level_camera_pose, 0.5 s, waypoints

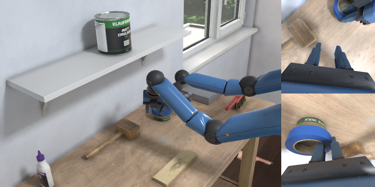R 74 822 1360, -46 89 0, 0 -1 -100, 21. L 21 719 1215, -6 90 42, 100 8 -1, 39. Camera 884, -2 46 89, 100 5 0
R518705590454589500500499400021 L505680554494590542600508499039

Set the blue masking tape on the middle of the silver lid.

R518706590454589500500500400000 L505680554494590542600507499039
